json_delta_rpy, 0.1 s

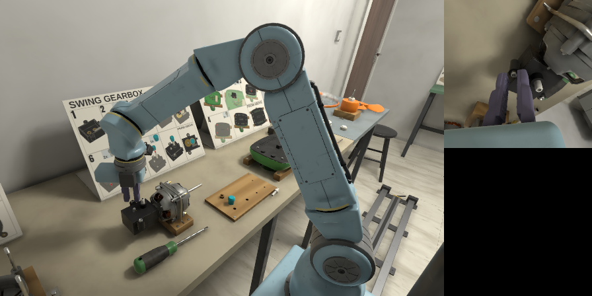R 490 221 93, 0 0 -100, -69 -72 0, 13. Base. Camera 16 458 509, 57 -67 -47, -73 -68 7

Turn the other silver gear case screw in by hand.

{"arm": {"position": {"x": 0.4, "y": -0.1, "z": -1.5}, "rotation": {"roll": 0.0, "pitch": 0.0, "yaw": 2.4}}}
